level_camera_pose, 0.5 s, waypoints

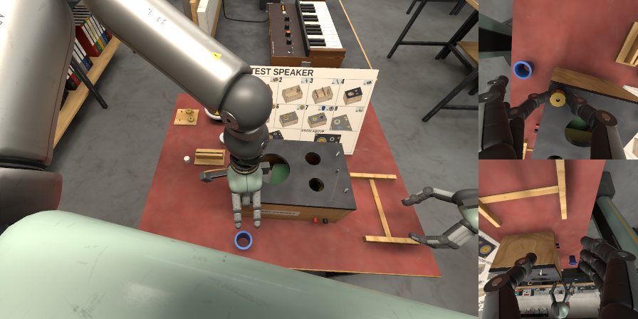R 430 510 147, -57 82 7, -12 0 -99, 70, tips 0 -45 145, 23 44 147, 0 43 147, -23 43 147. L 10 511 220, -1 100 0, -11 0 99, 20, tips 0 20 144, 23 -83 143, 0 -18 146, -23 -87 141. Base. Camera 1474, 0 85 53, 100 0 0
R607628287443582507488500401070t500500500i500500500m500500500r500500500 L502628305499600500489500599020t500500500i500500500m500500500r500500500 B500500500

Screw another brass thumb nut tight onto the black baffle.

R607628287443582507488500401071r500501500 L503628305500600500580500560006t500473487i500506503m500539477
